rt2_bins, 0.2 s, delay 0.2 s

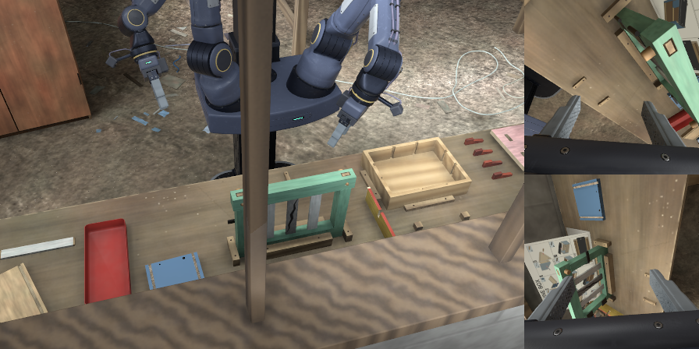R 294 -374 311, 63 16 -76, -77 0 -64, 92. L 503 46 282, -3 -36 -93, 70 -68 24, 75. Base. Camera 1387 -418 1143, -67 20 -72, 27 96 1

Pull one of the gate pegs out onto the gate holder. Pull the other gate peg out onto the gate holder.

0 137 132 126 110 129 152 52 130 126 127 139 117 114 91 128 128 128
